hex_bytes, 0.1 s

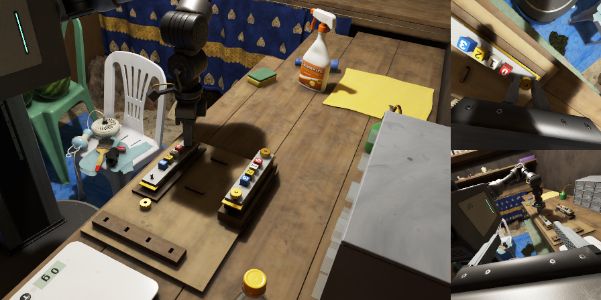R -499 323 443, 61 20 77, 78 2 -63, 110. L -70 592 807, 0 100 0, 6 0 100, 24. Camera 655, 3 61 79, 100 -5 0

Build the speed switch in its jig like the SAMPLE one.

8008008008008008000008008008008027FF639A5E
